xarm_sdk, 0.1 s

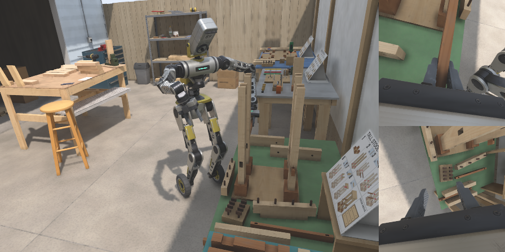R 623 -361 543, 21 35 -91, 65 65 40, 59. L 298 310 231, 47 -48 -74, -72 -69 0, 19. Base. Camera 1822 -1001 1107, -82 41 -40, 47 88 -7
right.set_servo_cartesian([622.9, -361.0, 543.3, 156.6, -5.1, 137.2])
right.set_gripper_position(455)
left.set_servo_cartesian([298.2, 309.8, 230.7, -180.0, -42.2, -46.0])
left.set_gripper_position(144)
base.move(0.0, 0.0, 0.0)

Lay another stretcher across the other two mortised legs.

right.set_servo_cartesian([623.0, -361.2, 543.0, 156.6, -5.2, 137.1])
left.set_servo_cartesian([308.9, 301.4, 231.6, -179.9, -42.3, -46.0])
left.set_gripper_position(0)
